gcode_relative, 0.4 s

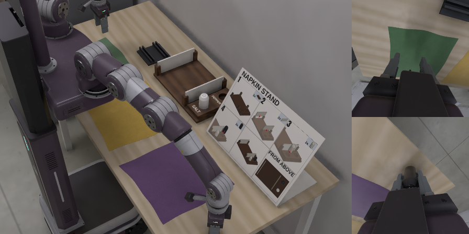R 191 -736 39, 0 0 -100, -63 -78 0, 39. L 300 326 145, 0 0 -100, 0 -100 0, 56. Base. Camera -345 -1374 1404, 36 59 -72, 85 -52 0

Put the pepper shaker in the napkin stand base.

T1 G91 G1 X-0.3 Y-1.0 Z12.9 A0.0 B0.0 C0.0 S28.9
